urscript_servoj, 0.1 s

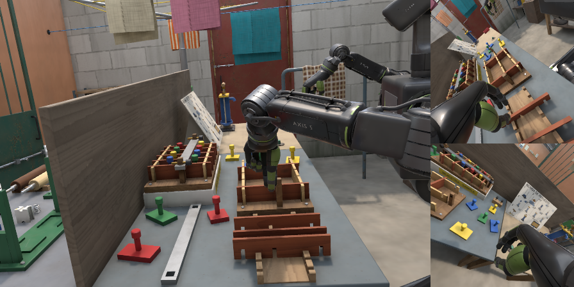R joints 98 109 -62 122 -82 85 -164, 301 -451 214, 0 0 -100, 100 0 0, 15, tips 15 32 124, 24 62 126, 6 62 126, -10 40 66, -22 39 60. L joints 111 73 -100 106 124 -73 -49, 404 276 141, 0 2 -100, -19 98 2, 16, tips 15 -32 125, 24 -62 126, 7 -62 126, -10 -41 66, -21 -39 59. Torso joints 281. Base. Camera 304 1047 436, 27 -93 -24, -96 -26 -9
servoj([1.7040, 1.8994, -1.0890, 2.1374, -1.4387, 1.4803, -2.8690]) # right
rq_move(215) # right
set_thumb([0.015, 0.032, 0.124]) # right
set_index([0.024, 0.062, 0.126]) # right
set_middle([0.006, 0.062, 0.126]) # right
set_ring([-0.010, 0.040, 0.066]) # right
set_little([-0.022, 0.039, 0.060]) # right
servoj([1.9383, 1.2785, -1.7504, 1.8492, 2.1728, -1.2745, -0.8469]) # left
rq_move(213) # left
set_thumb([0.015, -0.032, 0.125]) # left
set_index([0.024, -0.062, 0.126]) # left
set_middle([0.007, -0.062, 0.126]) # left
set_ring([-0.010, -0.041, 0.066]) # left
set_little([-0.021, -0.039, 0.059]) # left
set_torso([0.281])
set_base([0.000, 0.000, 0.0000])

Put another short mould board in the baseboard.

set_ring([-0.010, 0.041, 0.066]) # right
set_little([-0.021, 0.039, 0.060]) # right
servoj([1.8970, 1.3520, -1.7489, 1.8076, 2.1510, -1.3342, -0.9605]) # left
set_index([0.024, -0.063, 0.126]) # left
set_base([0.000, 0.000, 0.0001])
